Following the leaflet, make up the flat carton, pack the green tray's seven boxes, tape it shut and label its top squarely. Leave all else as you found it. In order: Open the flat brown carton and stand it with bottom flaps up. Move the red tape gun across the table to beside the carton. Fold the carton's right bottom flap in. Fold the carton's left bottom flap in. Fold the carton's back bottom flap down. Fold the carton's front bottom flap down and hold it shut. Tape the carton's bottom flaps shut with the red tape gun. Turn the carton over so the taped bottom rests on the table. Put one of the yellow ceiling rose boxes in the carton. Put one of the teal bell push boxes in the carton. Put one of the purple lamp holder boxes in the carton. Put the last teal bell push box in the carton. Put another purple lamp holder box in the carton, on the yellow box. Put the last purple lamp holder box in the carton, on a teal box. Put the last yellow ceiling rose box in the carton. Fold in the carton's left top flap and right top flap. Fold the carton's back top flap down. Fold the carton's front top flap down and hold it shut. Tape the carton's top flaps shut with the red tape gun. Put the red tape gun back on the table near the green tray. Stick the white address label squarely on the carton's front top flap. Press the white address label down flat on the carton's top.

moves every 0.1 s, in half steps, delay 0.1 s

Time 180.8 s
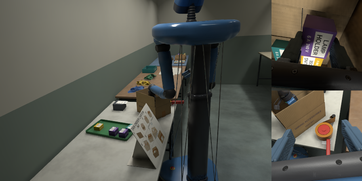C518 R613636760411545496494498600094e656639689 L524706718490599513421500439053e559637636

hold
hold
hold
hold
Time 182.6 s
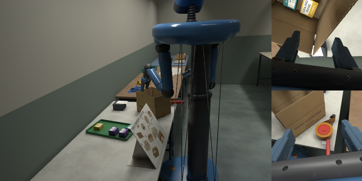C518 R613636760411545496494498600094e656639689 L505653717479595523446508416064e558639648

L399526440501438487500
L408540428497438486497
L419552417494438483500
L432560410493438482500
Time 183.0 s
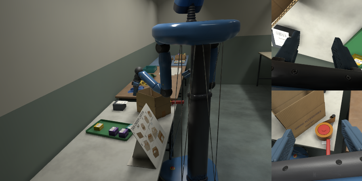C518 R613636760411545496494498600094e656639689 L485661702482598512491511401062e555639655

L447564400494438480500
L461564391494440480500
L478562383496440482500
L492562380497438483500
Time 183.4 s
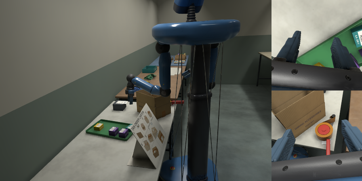C518 R613636760411545495494498600094e656639689 L476675679494600503537505407061e553640657

L505560378499438487500
L515554380497440492500
L521550388496444496500
L521546402496452499500
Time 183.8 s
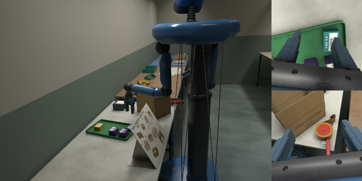C518 R613636760411545495494498600094e656639689 L478687654500600501573501432061e557639658

L514528441497470500500
hold
hold
hold
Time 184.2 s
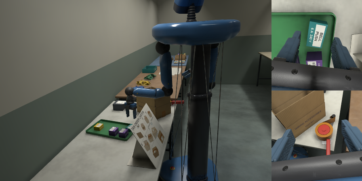C518 R613636760411545496494498600094e656639689 L480690646500600500582500442061e558639659

L491534480
L483568463
L486572469
L491562483
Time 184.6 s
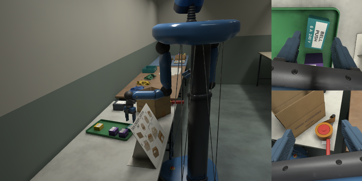C518 R613636760411545495494498600094e656639689 L477701641500600500582500442061e555639659

L496556493
L499548499
L501528501
L501510501
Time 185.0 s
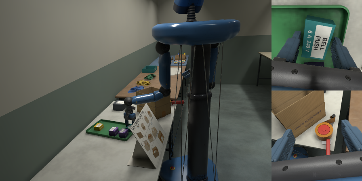C518 R613636760411545495494498600094e656639689 L477711640500600500582500442061e553640658

L500502500500502500500
L500498500500502500484
L500498500
hold
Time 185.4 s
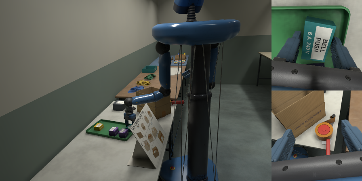C518 R613636760411545496494498600094e656639689 L477711640500600500581500441052e553640658

hold
hold
hold
L500460500
L499422504500502500500
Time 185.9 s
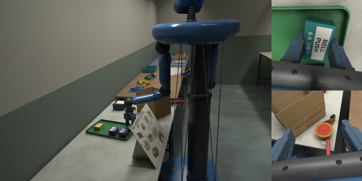C518 R613636760411545496494498600094e656639689 L477708640500600500581500441048e554640659

L496412524500510500500
L493418550501520499500
L491428578503530500500
L488434600503538503500
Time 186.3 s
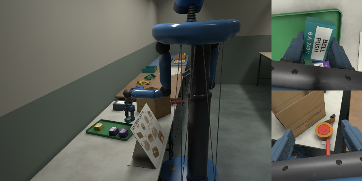C518 R613636760411545496494498600094e656639689 L475690650500600501572501431048e555639658

L491434609503544506500
L494434612504546510500
L498432610506544514500
L505430609506544517500
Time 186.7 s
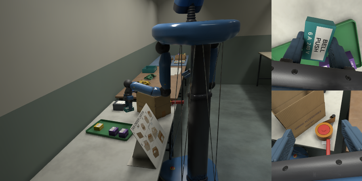C518 R613636760411545496494498600094e656639689 L474676674493600504546506411048e554640657

L515428607507544518500
L522428606509546520500
L532430602510546521500
L544432600511546520500
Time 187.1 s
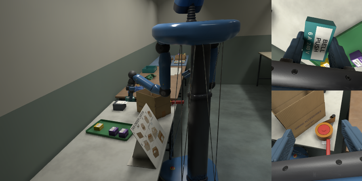C518 R613636760411545496494498600094e656639689 L479660697481597513512515402048e553640657

L558438597513548518500
L570444594511550517500
L585458587507552513500
L598472580506554508500
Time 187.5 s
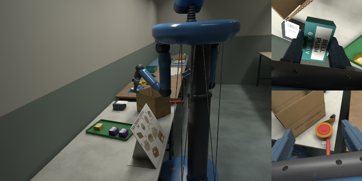C518 R613636760411545496494498600094e656639689 L494649717477593528473521406048e554639655

L606488572503552506500
L613498562501552504500
L615508552500550503500
L613512542503548503500
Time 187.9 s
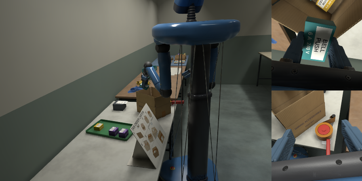C518 R613636760411545495494498600094e656639689 L518648731485592535439520423048e554639650

L608514533506544503500
L598512526507540504500
L561506515504524501500
L523502506503508500500
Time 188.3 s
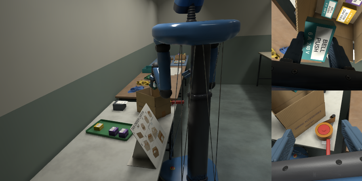C518 R613636760411545496494498600094e656639689 L537650736492591541421520442048e553639645

hold
hold
L500506494486500497500
L503512486475500494500
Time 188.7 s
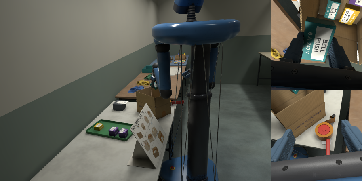C518 R613636760411545496494498600094e656639689 L538651735493592538421518442048e553639646

L503512483
L503512483
L504514482
L504520482497500500500
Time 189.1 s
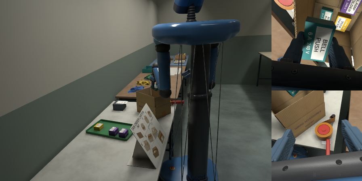C518 R613636760411545495494498600094e656639689 L539654732495595531421515441048e553639645

L503536486487500499500
L503556491479500496500
L500582497467500493500
L500602500459500493500
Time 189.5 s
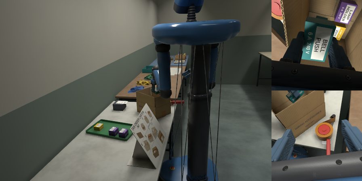C518 R613636760411545496494498600094e656639689 L539666730498599516421508439048e553639647

L500608500469500495500
L500606500483500497500
L500606497
L500604497
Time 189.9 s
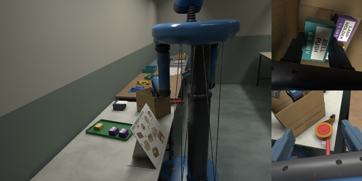C518 R613636760411545495494498600094e656639689 L539690730500600500421500438048e552639651

L501592499
L500574500
L500556500500500500500
L500540500500500500511
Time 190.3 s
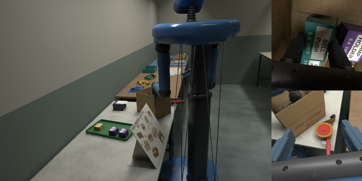C518 R613636760411545496494498600094e656639689 L539708729500600499421500438048e552639651

L501520501
L500504500
hold
hold
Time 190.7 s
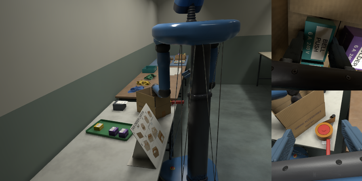C518 R613636760411545496494498600094e656639689 L539710730500600500421500438059e552639652

hold
hold
hold
L500458500
L500416500
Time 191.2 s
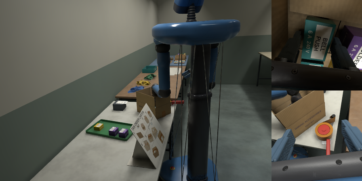C518 R613636760411545495494498600094e656639689 L539707730500600500421500438059e552639651

L500388500
L500372500500500500500
L500364500510500501500
L499364499521500504500
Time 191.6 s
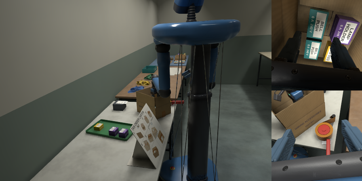C518 R613636760411545495494498600094e656639689 L539680730500600504421502438059e552639651

L493368496535498507500
L482382493542492511517
L441416483527476513500
L398452472507458510500
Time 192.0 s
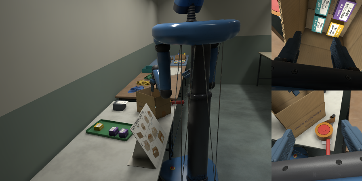C518 R613636760411545495494498600094e656639689 L533656728491596528426512434059e554638644

L375478461501446510500
L367492450501440510500
L371504437499438507500
L377512426494438503500
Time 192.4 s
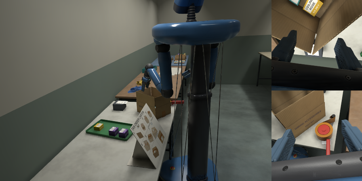C518 R613636760411545495494498600094e656639689 L505653718475595521460509409076e557639648

L388522414492438500500
L398530407490436496500
L409538399490438493500
L419544392490438490500
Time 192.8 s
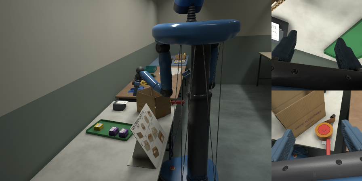C518 R613636760411545496494498600094e656639689 L483660698474596503505504400076e556639654

L434548384493440490500
L448548379493440490500
L460546373494442492500
L470544371499442493500
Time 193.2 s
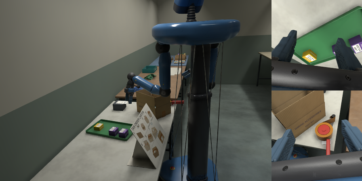C518 R613636760411545495494498600094e656639689 L471670673484598489547498412076e552640657

L482544370500442494500
L489542369500444497500
L494540373500448500500
L497538378500450503500
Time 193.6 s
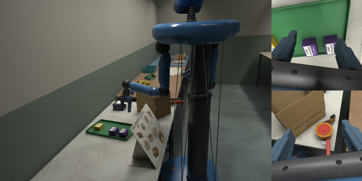C518 R613636760411545495494498600094e656639689 L468679645492599486579497438076e550640658

L499536384499454504500
L501532397500460506500
L501520436500474503500
L500506477
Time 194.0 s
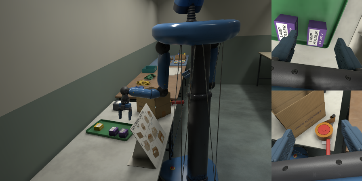C518 R613636760411545496494498600094e656639689 L468686625494599485593500463076e547639657

hold
L500500500
L499504496
L491524477
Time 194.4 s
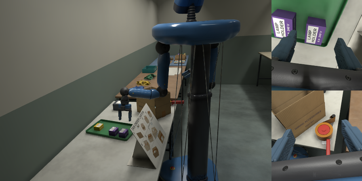C518 R613636760411545495494498600094e656639689 L467686624494599484593500463076e547639657

L484544456
L483552455
L486550466
L493546482
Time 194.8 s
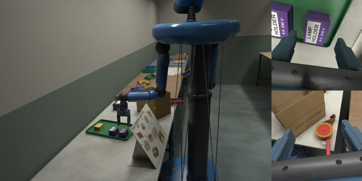C518 R613636760411545496494498600094e656639689 L464696616494599484593500463076e542639654

L499544493
L501542499
L500538500
L500524500
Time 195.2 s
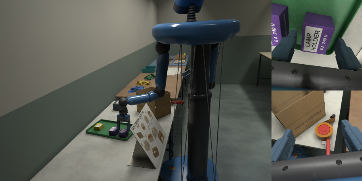C518 R613636760411545495494498600094e656639689 L464706615494599484593500463076e541639654

hold
hold
L500498500500500500474
hold
hold
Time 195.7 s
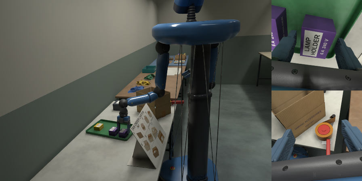C518 R613636760411545496494498600094e656639689 L464707615494599484593500463076e541639654

hold
hold
hold
hold
hold
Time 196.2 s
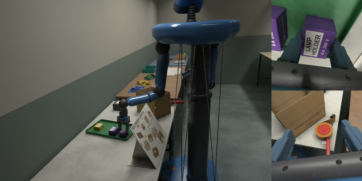C518 R613636760411545496494498600094e656639689 L464707615494599484593500463053e541639654

L500460500
L500422506500502500500
L502414527500512500500
L505424552500522500500
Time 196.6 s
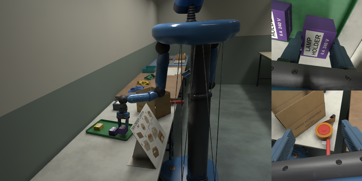C518 R613636760411545496494498600094e656639689 L464694617493598484591500460053e543639655

L506436582500534500500
L505444606500544500500
L506446616501550499500
L508446617503552497500
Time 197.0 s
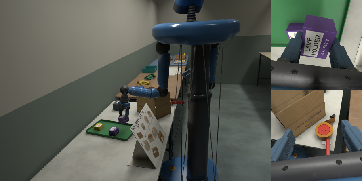C518 R613636760411545496494498600094e656639689 L465681638488598486575500434053e549640658

L509446616503552500500
L512446616503552503500
L515446616503554506500
L518446616504554507500
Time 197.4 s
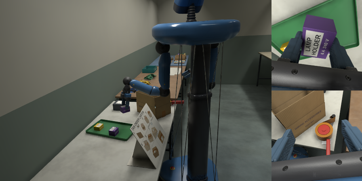C518 R613636760411545496494498600094e656639689 L467669663482598493543501410053e552640658

L522444617504554510500
L526444616504556513500
L533446614504556516500
L540446613507554516500
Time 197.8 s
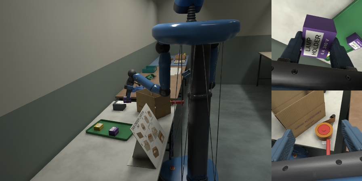C518 R613636760411545496494498600094e656639689 L473657688472596504503505400053e553640657

L549448610507556516500
L557454607506558514500
L568462604504558513500
L577470601503558511500
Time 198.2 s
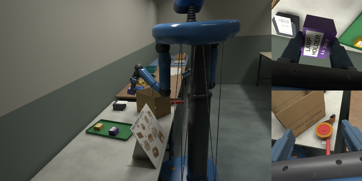C518 R613636760411545496494498600094e656639689 L486647712467592521461507408053e553640656

L584482591503556508500
L590492580504554507500
L591502570506550506500
L584508558504544504500
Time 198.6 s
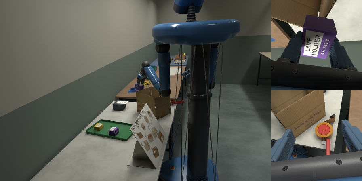C518 R613636760411545495494498600094e656639689 L505644729472590535428505430053e554639653

L552508532501528501500
L518504513
L503502503
hold
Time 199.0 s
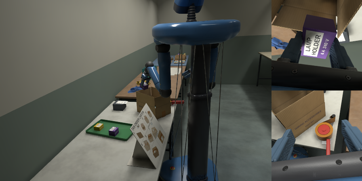C518 R613636760411545496494498600094e656639689 L512646734476589539420505440053e554639652

hold
L499506499491500494500
L499514499483500492500
L497520500487500493500
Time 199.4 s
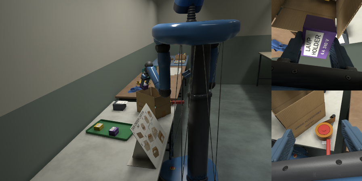C518 R613636760411545496494498600094e656639689 L512647733479592533420504440053e552640656

L499526501493500496500
L497546500487500493500
L497566500477498489500
L499588501477498489500
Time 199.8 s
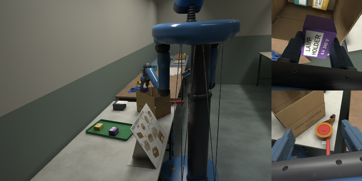C518 R613636760411545496494498600094e656639689 L511657734485596522421502439053e551640658

L499602504482500490500
L499610504
L497606503499500499500
L499598501
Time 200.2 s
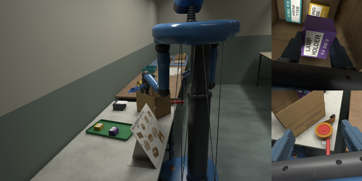C518 R613636760411545495494498600094e656639689 L511681735490599513421500439053e552640657

L499588501
L499566501
L499544501500500500511
L499520501
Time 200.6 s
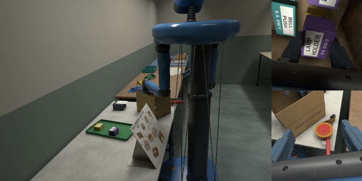C518 R613636760411545496494498600094e656639689 L510697735490599514421500439053e552640655

hold
L500500500
hold
hold
L501456499
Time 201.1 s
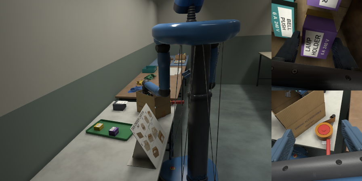C518 R613636760411545496494498600094e656639689 L510697735490599514421500439064e552640656

L503412497
L504382496
L504370493501500501500
L500368492509498506500
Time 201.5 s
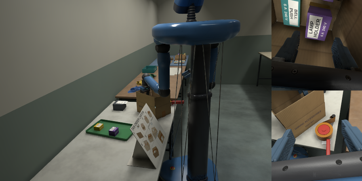C518 R613636760411545495494498600094e656639689 L511674734489598515421500439064e551640657

L491376483516492510512
L463408458516474510500
L436446431510456507500
L420478416507444504500
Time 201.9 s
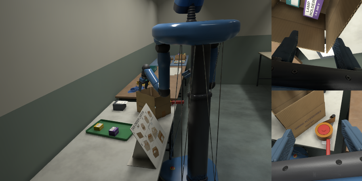C518 R613636760411545495494498600094e656639689 L503654726479595521434502425076e552640655

L415500407504438501500
L416516406500436497500
L420526404499436493500
L425534403497436492500
